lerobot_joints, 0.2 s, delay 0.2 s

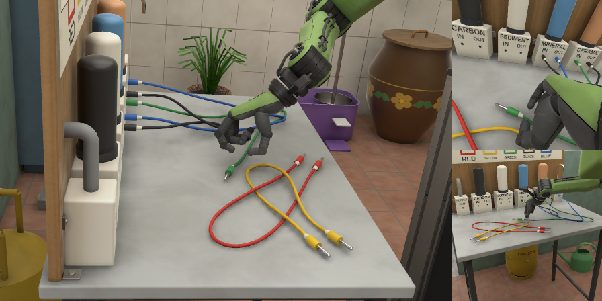R joints -26 45 118 -70 108, 376 -408 809, 34 12 -93, 30 -95 -1, 13, tips 17 27 107, 17 67 108, 7 44 74, -10 40 66. Torso joints 720. Base. Camera 1356 91 1317, -80 -43 -41, -51 85 9
{"j1.pos": -25.6, "j2.pos": 45.0, "j3.pos": 117.7, "j4.pos": -70.5, "j5.pos": 107.6, "grip.pos": 14, "thumb_x.pos": 17.3, "thumb_y.pos": 27.2, "thumb_z.pos": 106.5, "index_x.pos": 17.3, "index_y.pos": 66.8, "index_z.pos": 107.7, "middle_x.pos": 6.7, "middle_y.pos": 43.9, "middle_z.pos": 74.3, "ring_x.pos": -9.9, "ring_y.pos": 40.2, "ring_z.pos": 65.9, "t1.pos": 720.2, "forward.pos": 0.0, "left.pos": 0.0, "turn_left.pos": 0.0}

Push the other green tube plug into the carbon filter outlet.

{"j1.pos": -24.8, "j2.pos": 44.2, "j3.pos": 115.9, "j4.pos": -68.6, "j5.pos": 106.1, "grip.pos": 11, "thumb_x.pos": 17.3, "thumb_y.pos": 30.2, "thumb_z.pos": 106.5, "index_x.pos": 17.2, "index_y.pos": 62.8, "index_z.pos": 107.7, "middle_x.pos": 6.6, "middle_y.pos": 44.0, "middle_z.pos": 74.4, "ring_x.pos": -9.9, "ring_y.pos": 40.6, "ring_z.pos": 65.8, "t1.pos": 720.2, "forward.pos": 0.0, "left.pos": 0.0, "turn_left.pos": 0.0}
